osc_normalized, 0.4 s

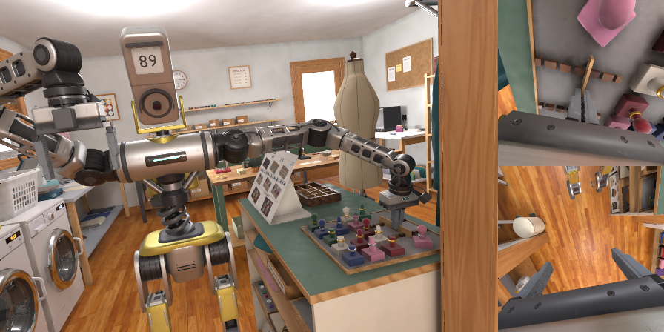R 378 -142 385, 0 0 -100, 0 100 0, 110. L 215 696 31, -17 0 -98, -4 -100 0, 3. Base. Camera 1002 55 447, -96 21 -17, 23 97 -12

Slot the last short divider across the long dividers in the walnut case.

[0.000, 0.000, 0.000, 0.000, 0.000, 0.000, -1.00, -0.025, -0.003, 0.334, 0.000, 0.000, 0.000, 1.00, 0.000, 0.000, 0.000]
